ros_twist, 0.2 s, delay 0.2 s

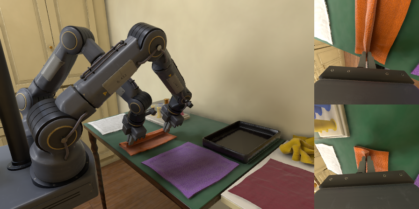R 550 -59 41, 0 52 -86, 0 -86 -52, 4. L 350 -53 43, 0 50 -86, 0 -86 -50, 4. Base. Camera -9 -745 412, 58 77 -27, 79 -61 -7

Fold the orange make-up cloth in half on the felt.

right_twist: {linear: {x: -0.001, y: -0.010, z: -0.008}, angular: {x: 0.04, y: 0.01, z: 0.00}}
right_gripper: {position: 0.035}
left_twist: {linear: {x: 0.001, y: -0.008, z: -0.010}, angular: {x: 0.06, y: 0.01, z: 0.00}}
left_gripper: {position: 0.035}
cmd_vel: {linear: {x: 0.000, y: 0.000}, angular: {z: 0.00}}
